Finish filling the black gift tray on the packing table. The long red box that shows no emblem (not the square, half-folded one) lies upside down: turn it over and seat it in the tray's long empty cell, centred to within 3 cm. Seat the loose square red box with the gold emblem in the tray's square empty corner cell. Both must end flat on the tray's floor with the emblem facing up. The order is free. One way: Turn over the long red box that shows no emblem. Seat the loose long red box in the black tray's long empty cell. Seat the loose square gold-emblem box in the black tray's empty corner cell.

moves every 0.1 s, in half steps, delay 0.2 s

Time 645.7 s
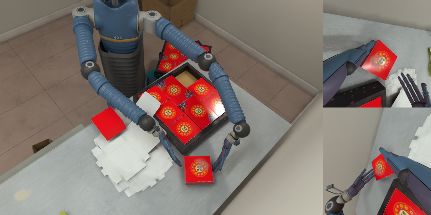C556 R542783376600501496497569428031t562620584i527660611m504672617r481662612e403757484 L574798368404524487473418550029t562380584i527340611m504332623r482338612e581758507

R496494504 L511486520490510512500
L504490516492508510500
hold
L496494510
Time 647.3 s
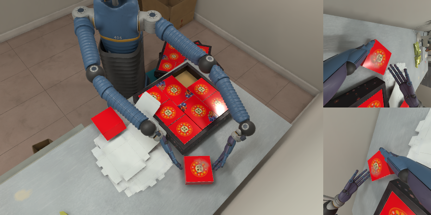C556 R545795376600500499499569428031t562620584i527660611m504672617r481662612e411770488 L576795372401512491485421559029t562380584i527340611m504332623r482338612e583764510

R508496508498500500500 L492494504
R504496510500498498500 L490494504500500502500m500496495
R502494510e543504519 L490496504m500497495
R502492512500498496500m499498503e534500515 L488494504500502502500m500497495
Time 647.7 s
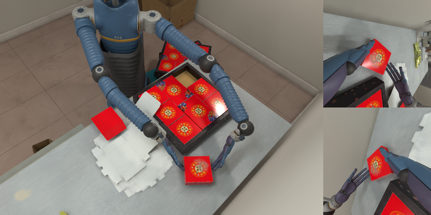C556 R548798376600500499499569427032t562620584i527660611m505674616r481662612e417771490 L575795372401512490484421559030t562380584i527340611m504330621r482338612e584764511

R500480510m497497504 L490486504m500498495
R500470510m497496505r500500501 L492474504
R498454512 L494458506m500502500
R496444514m499496505 L494446508m500501499
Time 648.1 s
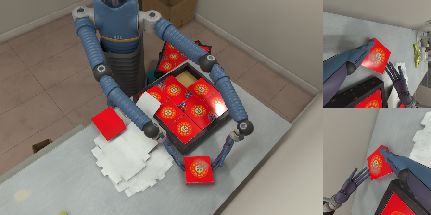C556 R549797376600500500500569427033t562620584i527660611m505675614r481663612e418769490 L574794372401512490485421559032t562380584i527340611m505326616r482338612e585764511

R494444514m500496505 L492446510m500506505
R496454516m500496505 L492458510m500502503
R498474514m500496504r500500499 L496476508m500502504
Lm500502504r500501502
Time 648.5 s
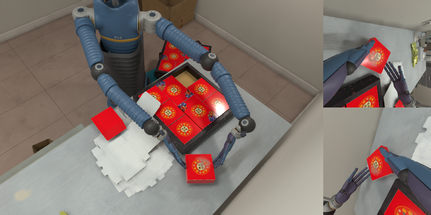C556 R549788377600499500500569428032t562620584i527660611m503674615r481663613e414763488 L574785373401512490485421559032t562380584i527340611m504326613r481337611e587760513

Lm500504505
Rm501495505 Lm500504505
Rm501494506 Lm500504506r501501501
Lm500504506r501500500
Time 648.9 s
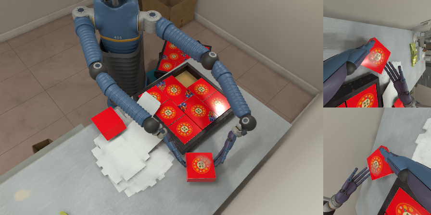C556 R549786377600500500500569428032t562620584i527660611m503674616r481663612e413762488 L574783373401512490485420559032t562380584i527340611m504326614r481337612e587760513

Rm500494507 Lm500504504
R498484510m500494507 L494488506m500506506r500501501
R498468516500498498500 L492472512m500506507r500501501
R499448524500496498500m500495506 L493452522m500505506
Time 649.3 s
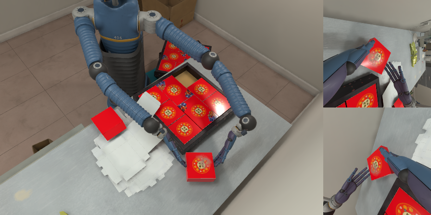C556 R549786377600500500500569428031t562620584i527660611m504672617r481663612e413762487 L574783374401512490485420559032t562380584i527340611m504325614r482336612e587760514

R499432536498494500500e492468496 L491434534m500505506r500501501
R497422548498490500500e480458495 L489424550m500506507
R494416562500486502500m500495506e468464493 L488420566500500500500
R494418574500482504500e462476493 L488422582500500498500m501506508
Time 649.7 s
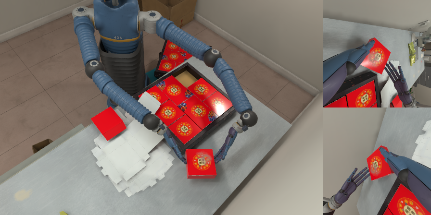C556 R549779380600501500500569428031t562620584i527660611m504673617r481663612e408754486 L574775377401512490484421559032t562380584i527340611m504326615r482337612e592757519

R492426582498478506500m500495505e464478493 L485430594500502498500m501507508
R490440586498474506500e466484495 L485442600500502498500m501507508r500500499
R491446590500474506500m501495505 L483450605500500496500
R493454594500474506500 L483458609502500496500r500499499
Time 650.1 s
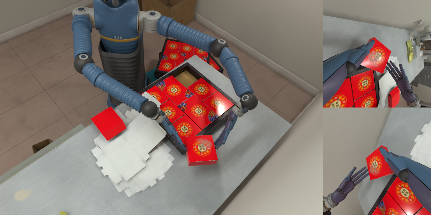C556 R546762396599506512504569428031t562620584i527660611m504673617r481663612e392739483 L572759396402516489481421558031t562380584i527340611m504327617r482338613e607751542

R493464598498474506500 L483466613502502498500m501506507
R491470600498474506500e476496497 L483472613502502498500
R491476600498474506500e476498499 L483478613502502498500
R493480602500474506500e482502499 L481482615502502498500m502505505
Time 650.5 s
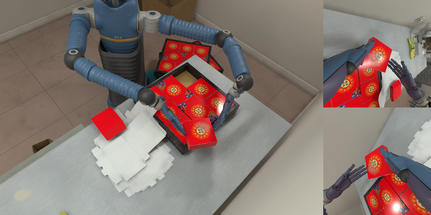C556 R544755416595513527511569429031t562620584i527660611m504673617r481663612e382732483 L569752418403520487476421557031t562380584i527340611m503327618r482337612e617751563

R493486602500476506500m502494506e482506499 L483488615502502498500m502504505
R493490602498476504500e484504498 L483490615502502498500m502504504
R493492602498476504500e488504498 L483492615502504498500
R493496604498476506500e494506498 L483498615502504498500m503506506
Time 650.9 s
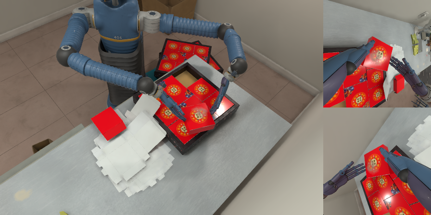C556 R542753437589519541517570431031t562620584i527660611m504672618r481663612e375726483 L567750442404524485472421555032t562380584i527340611m503327617r482337612e622753584

R495500604498476506500m502495506e496510498 L483502615502502498500
R493502602498476504500e496508498 L483504615502502498500m503507506
R493506602498476504500 L483506615e499520594
R495506602498476504500m503495506 L483506613502502500500e495524596
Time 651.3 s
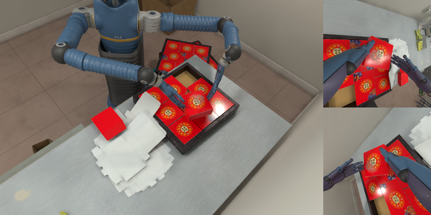C556 R539753459582524552523570432031t562620584i527660611m504672618r481663612e371723484 L564751465405528485468421553031t562380584i527340611m504328617r482337612e623756606

R495512602498476506500 L483512613502502498500m503507508e491528598
R495510602498476506500 L483512613502502498500m503507507
R493514602498476504500m503495505 L483516613502504498500m503507508
R493518602498474504500m503495505 L483518613502504498500m504506506
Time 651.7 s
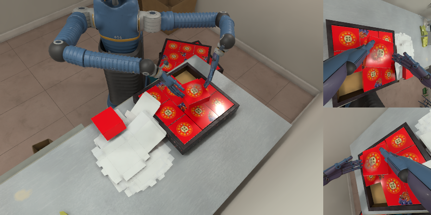C556 R538755477573529562528570434031t562620584i527660611m503673617r481663612e370720485 L562753486406531484465421551030t562380584i527340611m504329618r482337612e622760622

R495518600498474506500e522518495 L481518611504502498500m504506506e471524601
R495522600498474506500m504494506e526514497 L481520611m504504505e465528601
R495524598496472504500e530518495 L481522611502502500500e457526603
R497524598496472504500e532522495 L483524609504502498500m504503504e455526601
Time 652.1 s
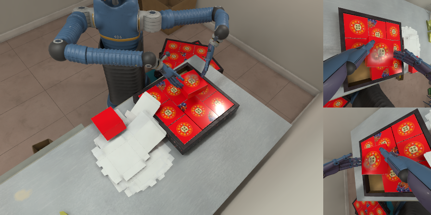C556 R535760500560535572534571438032t562620584i527660611m503673617r481663612e371719485 L559758512408535484462421548029t562380584i527340611m503331620r482337612e614765650

R497524596498474504500e534520495 L483526607m505503503e447528598
R497528590498476504500 L485528598502504498500m505503503e445526596
R496528578498482502500m505495506 L486526584m505503503e446524584
R498526564500486502500 L488524566500504500500e456530561
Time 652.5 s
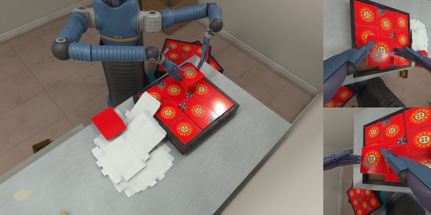C556 R533767520546540579540571442031t562620584i527660611m503672618r481663612e376719486 L556764534409538484459421545031t562380584i527340611m504328618r482337612e603769672

R499514548500490500500 L491516546
R501514534 L495514530
R501512518m505495505 L496510516
hold
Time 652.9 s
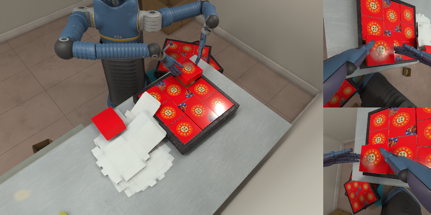C556 R532772532539543582542571443031t562620584i527660611m504672618r481663612e379718486 L554769547409539484458421544031t562380584i527340611m504327617r482337612e595773683

R500496504
Lm505505505
Lm505505506
R500498504504496496500 L496494500500502502500
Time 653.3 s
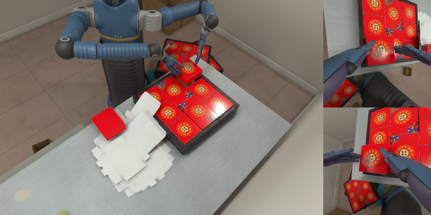C556 R532773532539542582542571443031t562620584i527660611m504672618r481663612e379718486 L554770548409539485458421544031t562380584i527340611m504327617r482337612e595773683

R500500498510496496500m505496504 L496492492506502502500
R500502492514496496500 L496492486510502502500
R502504488516496494500 L495490482512502500500m505504505
R502504490514496494500 L498494484510502500500
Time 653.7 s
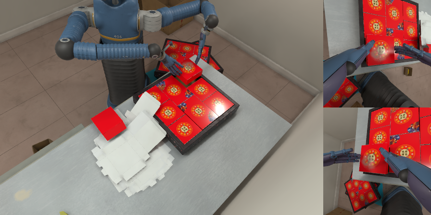C556 R532773532539539583542573446031t562620584i527660611m504672617r481663612e378723485 L554770547410540486457419541031t562380584i527340611m504327617r482337612e597770680

R502508494512496496500 L496500488508504502500m505503503
R500512498508498496500 L496506494504504502500m505505505
R500510502506498496500 L496508496e506508490
R500506502m504496505 L496504498e502510494
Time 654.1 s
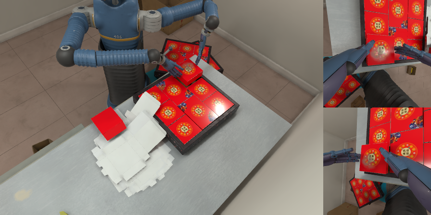C556 R532775529539532586544576452031t562620584i527660611m505672617r481663612e377731483 L554770544410543489456417534032t562380584i527340611m504326616r482337612e601765676

R500504498 L496502494m505506505e504508492
R500500496m504495506 L494500492m505506506
R498500496500498496500 L492500492496502502500
R496504500496496496500 L492504498494502502500m505506506
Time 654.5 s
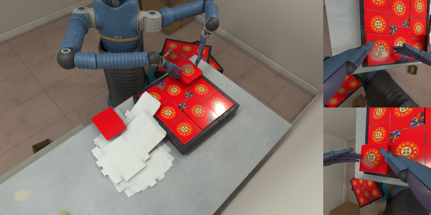C556 R532777528539531587544577453032t562620584i527660611m505673616r481663612e377734482 L554772543410543490456417534031t562380584i527340611m504328617r482337612e602766675

R498506508494496496500m504494507 L494512508490502502500m505505506
R502510516490496496500 L496520516486502502500m505505505
R503512522490496498500 L499522520484502504500m505505505
R503514524490496498500e518508499 L501522518486502504500m505505505
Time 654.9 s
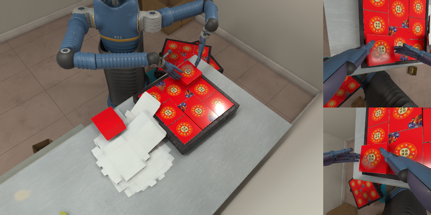C556 R532779528539534585544574450031t562620584i527660611m504673617r481663612e377731483 L554774543411543488455418537031t562380584i527340611m504328618r482337612e599768679

R505516520494498498500e516528496 L498524514490502504500
R504514512498498498500m504495505e514536494 L496520508492502504500m505505505
R502506508 L496508504m505505505
hold
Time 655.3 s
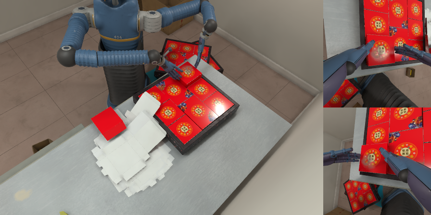C556 R532783531539540583544571445031t562620584i527660611m504673618r481663612e379731483 L554779546410541484456421542031t562380584i527340611m504328618r482337612e593772685

Lm505505505
hold
Lm505505506
R502504508500496498500e510526496 L498506502
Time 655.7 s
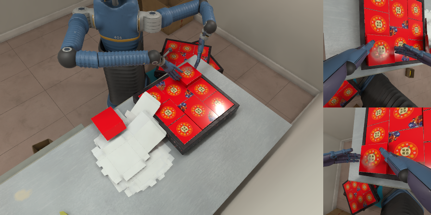C556 R532784531539541583543571445031t562620584i527660611m504673617r481663612e379731483 L554780547410541484456421543030t562380584i527340611m504329618r482337612e593773686

R502512510m505494506e516534496 L498516504496504504500m505504505
R502518510498498498500e514544494 L500520504e494520508
R504520510e514546494 L500522504494504504500m505504504
R502514508500498498500e512546494 L500514504
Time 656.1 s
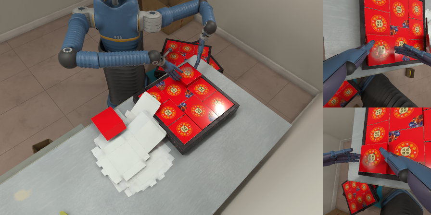C556 R532786532539542582543571444031t562620584i527660611m504672617r481663612e379734482 L555783547410540484457421543031t562380584i527340611m504328618r482337612e591774687

R500502506500498500500r499500501e510538496 L500502504498502502500m505504504
R498500504502498500500m504496504r498500501e504546494
Rr496501499e504546494 Lr497499499
R498500502m502497503 L500498502498502502500m503502503
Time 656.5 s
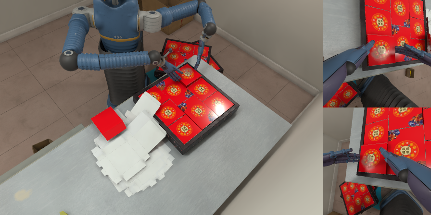C556 R532788532539544581542570442030t562620584i527660611m506671619r484662613e380738482 L555785548410540484457421544030t562380584i527340611m506329619r484338613e590775688

R498498500m502497503r496501498 L500496504m502502502r496498498
R496494500m501497503r495501498 L502494506m501502502
R494492498502500500500 L504490506r496498497
R492486496m500500501r496501498 L504484506m500501501
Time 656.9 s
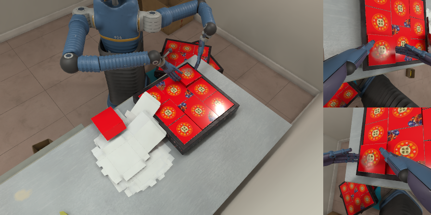C556 R532788532539544581542570442030t562620584i527660611m506670620r483662613e379741481 L556785548410540484457422545030t562380584i527340611m506329619r483338613e590776688

R490476496r498501500 L506476508r501500500
R488450494m498503497r501500500 L508450510500500500500m498498498
R486420492m498503497r502499501e492456506 L510420512m498497497r502501501e514490486
R486404490e492444508 L510404512e519488479
